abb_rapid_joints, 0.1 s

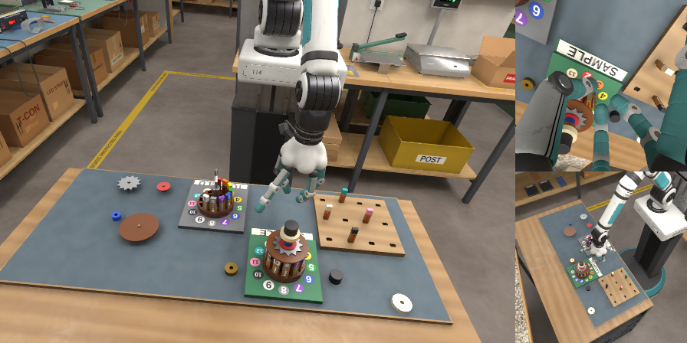R joints -10 32 115 -1 33 -53, 526 77 153, 0 -1 -100, 44 90 -1, 23, tips 0 -20 147, 112 -36 130, 12 16 147, -11 15 146, -113 -37 129. Torso joints 819. Base. Camera 1102 -19 639, -80 0 -60, -6 99 8
MoveAbsJ [-9.6,32.0,115.4,-1.1,32.6,-53.1], vmax, fine, tool0;
g_MoveTo 23.0;
Set_thumb [0.0,-19.9,146.7];
Set_index [112.2,-36.4,129.6];
Set_middle [11.9,15.8,146.8];
Set_ring [-10.9,15.3,146.2];
Set_little [-112.7,-36.6,129.2];
Set_torso [819.3];
Set_base [0.0,0.0,0.0];

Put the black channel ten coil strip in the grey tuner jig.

MoveAbsJ [-15.2,35.8,111.7,0.0,32.6,-27.9], vmax, fine, tool0;
g_MoveTo 23.3;
Set_thumb [0.0,-20.0,145.9];
Set_index [111.8,-36.4,129.8];
Set_middle [12.5,16.4,146.2];
Set_ring [-11.4,15.9,145.9];
Set_little [-112.4,-36.6,129.1];
Set_base [0.0,0.1,0.0];
